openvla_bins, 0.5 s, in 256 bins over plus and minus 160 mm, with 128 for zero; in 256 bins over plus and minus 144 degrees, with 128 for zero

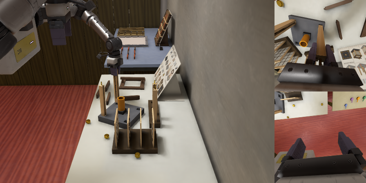R -237 -174 819, 1 89 45, 7 45 -89, 94. L -130 -114 1559, 2 89 45, 47 -40 78, 22. Base. Camera 854, -2 -89 -45

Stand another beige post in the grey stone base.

128 128 128 128 128 128 255 128 132 130 128 128 128 27 128 128 128
